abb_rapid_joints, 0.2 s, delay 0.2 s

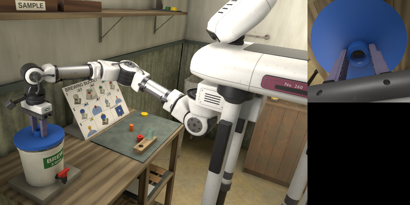R joints 3 109 -93 72 -71 93 -23, 739 344 235, 0 0 -100, 100 4 0, 39. Torso joints 631. Base. Camera -4 817 722, 45 -80 -39, -85 -51 8
MoveAbsJ [2.7,109.1,-93.1,72.0,-70.5,92.9,-22.9], vmax, fine, tool0;
g_MoveTo 39.1;
Set_torso [631.0];
Set_base [0.0,0.0,0.0];

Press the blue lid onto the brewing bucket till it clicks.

MoveAbsJ [3.2,108.0,-93.8,73.2,-71.4,91.5,-22.5], vmax, fine, tool0;
g_MoveTo 29.1;
Set_base [-0.1,-0.1,0.0];
